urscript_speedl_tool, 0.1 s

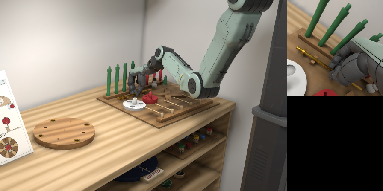R 13 696 1820, -6 100 5, -71 -8 70, 3, tips 20 46 148, 31 68 150, 8 68 149, -14 49 77. Base. Camera 726, 3 36 93, 100 -7 0

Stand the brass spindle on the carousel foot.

speedl(in_tool([0.000, 0.001, -0.024, 0.00, 0.00, 0.00]), a=5)
rq_move(255)
set_thumb([0.000, 0.000, 0.000])
set_index([0.000, 0.000, 0.000])
set_middle([0.000, 0.000, 0.000])
set_ring([0.000, 0.000, -0.012])
set_base([0.000, 0.000, 0.00])
